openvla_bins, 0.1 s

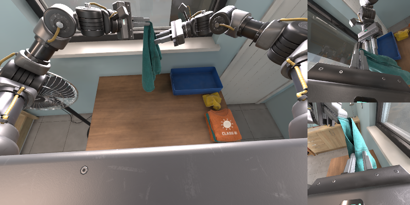R 17 -299 585, -94 15 31, 0 -90 44, 22. L -31 -322 496, 81 -32 49, 3 86 51, 3. Base. Camera 855, 0 -48 -88

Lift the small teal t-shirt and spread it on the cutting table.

127 129 128 128 128 128 39 128 128 128 128 128 128 2 128 128 128
